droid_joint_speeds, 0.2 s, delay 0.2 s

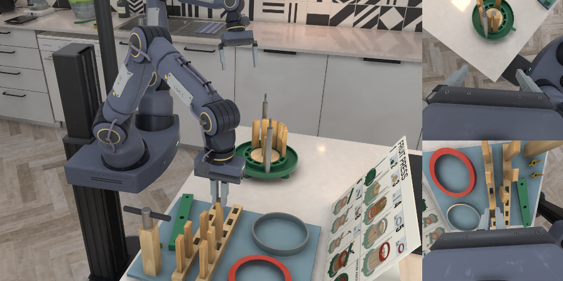R joints -9 32 -55 74 10 73 56, 463 -472 163, 0 0 -100, -99 11 0, 10. L joints -12 -3 -5 102 -1 69 -55, 392 184 275, 19 -36 -92, -88 -48 1, 110. Torso joints 577. Base. Camera 643 -1271 789, -21 85 -49, 97 24 -1

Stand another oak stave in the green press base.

[-0.73, -0.15, -0.10, 0.42, -0.16, -0.11, 0.69, 1.00, 0.00, 0.00, 0.00, 0.00, 0.00, 0.00, 0.00, 0.00, 0.000, 0.000, 0.000, 0.00]
